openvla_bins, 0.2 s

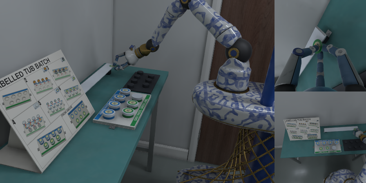R -122 -147 1612, -82 42 39, 52 82 21, 9, tips 0 -13 146, 11 7 147, -10 6 147. Base. Camera 578, 6 -91 -40

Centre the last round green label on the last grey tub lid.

127 127 127 128 128 128 2 128 130 128 126 127 128 130 127 127 128 128 128
